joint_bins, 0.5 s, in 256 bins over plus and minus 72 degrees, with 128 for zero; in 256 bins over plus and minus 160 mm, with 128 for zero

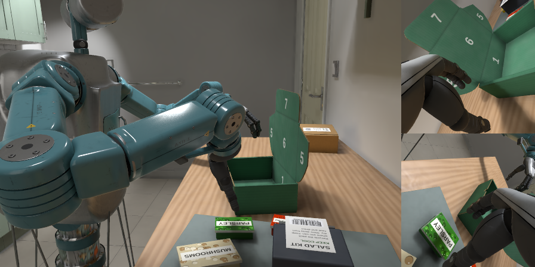R joints 43 69 -33 116 100 -69 -63, 428 -268 961, 26 2 -97, -4 100 1, 91, tips 15 -6 124, 21 100 126, 4 99 126. L joints 47 39 -31 109 62 -63 -16, 556 154 989, 32 -14 -94, -54 78 -30, 70, tips 15 -5 125, 21 -89 125, 4 -89 125. Torso joints 295. Base. Camera 336 -879 1230, 6 98 -21, 100 -7 -4

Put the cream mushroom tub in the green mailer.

117 141 130 111 150 111 102 241 128 128 128 128 128 128 128 128 128 126 131 139 129 130 119 161 185 128 128 128 128 128 128 128 128 128 128 128 128 128
